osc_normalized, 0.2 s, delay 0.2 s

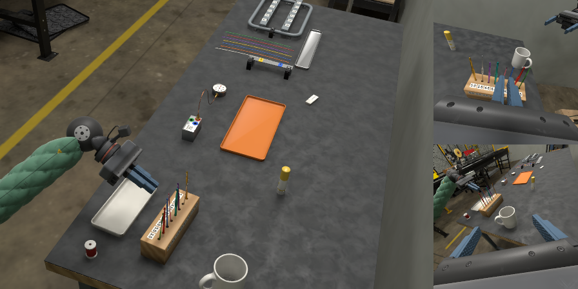R 624 -7 211, 8 92 -38, 99 -10 -5, 110. L 496 407 167, 67 -60 -44, -67 -74 -1, 7. Camera 318 -435 1068, 28 70 -66, 95 -30 8

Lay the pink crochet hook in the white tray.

[0.000, 0.000, 0.000, 0.000, 0.000, 0.000, -1.00, 0.090, -0.058, -0.061, 0.010, -0.008, -0.065, 0.84]
